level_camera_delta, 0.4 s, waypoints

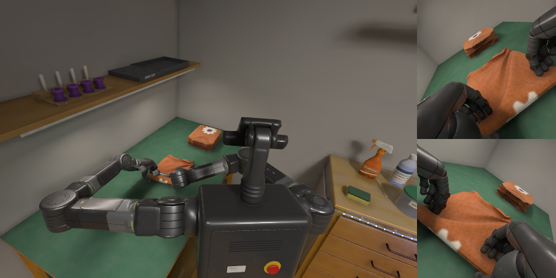R -98 754 779, -14 97 21, 11 -20 97, 30, tips 15 25 124, 21 70 126, 4 69 126, -12 70 122, -28 72 109. L -232 753 824, 21 97 12, -43 20 -88, 30, tips 15 -24 124, 21 -69 126, 4 -69 126, -13 -70 122, -28 -72 109. Base. Camera 776, 4 52 85, 100 -8 0

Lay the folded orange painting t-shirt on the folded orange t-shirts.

R500503500500500500490t500505500i500493500m500495500r500495500l500495500 L501503500500500500491t500495500i500506500m500504499r500506500l500505500 B500500500
